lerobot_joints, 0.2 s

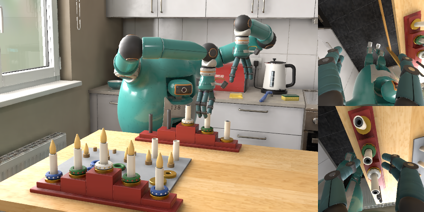R joints 109 58 -81 110 -73 85 -39, 413 -110 139, 0 0 -100, 39 -92 0, 50, tips 0 -34 145, 12 33 146, -12 33 147. L joints 111 69 -62 117 -62 101 -1, 350 155 251, 1 0 -100, 19 -98 0, 126, tips 0 75 145, 12 -74 147, -12 -74 147. Torso joints 475. Base. Camera 1485 -1167 467, -78 60 -20, 61 79 1
{"right_j1.pos": 109.4, "right_j2.pos": 57.8, "right_j3.pos": -81.5, "right_j4.pos": 109.6, "right_j5.pos": -73.1, "right_j6.pos": 85.3, "right_j7.pos": -38.9, "right_grip.pos": 39, "right_thumb_x.pos": 0.0, "right_thumb_y.pos": -33.9, "right_thumb_z.pos": 145.4, "right_index_x.pos": 11.5, "right_index_y.pos": 33.0, "right_index_z.pos": 146.3, "right_middle_x.pos": -11.5, "right_middle_y.pos": 32.9, "right_middle_z.pos": 146.6, "left_j1.pos": 110.7, "left_j2.pos": 68.6, "left_j3.pos": -62.2, "left_j4.pos": 117.3, "left_j5.pos": -61.8, "left_j6.pos": 101.1, "left_j7.pos": -0.7, "left_grip.pos": 100, "left_thumb_x.pos": 0.0, "left_thumb_y.pos": 75.1, "left_thumb_z.pos": 145.4, "left_index_x.pos": 11.5, "left_index_y.pos": -74.1, "left_index_z.pos": 146.5, "left_middle_x.pos": -11.5, "left_middle_y.pos": -74.1, "left_middle_z.pos": 146.5, "t1.pos": 475.2, "forward.pos": 0.0, "left.pos": 0.0, "turn_left.pos": 0.0}

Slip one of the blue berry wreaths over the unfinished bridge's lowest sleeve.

{"right_j1.pos": 110.7, "right_j2.pos": 62.7, "right_j3.pos": -79.5, "right_j4.pos": 109.2, "right_j5.pos": -69.8, "right_j6.pos": 89.1, "right_j7.pos": -42.1, "right_grip.pos": 44, "right_thumb_x.pos": 0.0, "right_thumb_y.pos": -36.7, "right_thumb_z.pos": 145.4, "right_index_x.pos": 11.5, "right_index_y.pos": 34.8, "right_index_z.pos": 146.3, "right_middle_x.pos": -11.5, "right_middle_y.pos": 35.9, "right_middle_z.pos": 146.6, "left_j1.pos": 110.7, "left_j2.pos": 68.5, "left_j3.pos": -62.3, "left_j4.pos": 117.3, "left_j5.pos": -61.8, "left_j6.pos": 101.2, "left_j7.pos": -0.6, "left_grip.pos": 100, "left_thumb_x.pos": 0.0, "left_thumb_y.pos": 75.2, "left_thumb_z.pos": 145.4, "left_index_x.pos": 11.5, "left_index_y.pos": -74.1, "left_index_z.pos": 146.5, "left_middle_x.pos": -11.5, "left_middle_y.pos": -74.1, "left_middle_z.pos": 146.5, "t1.pos": 475.2, "forward.pos": 0.0, "left.pos": -0.1, "turn_left.pos": 0.0}
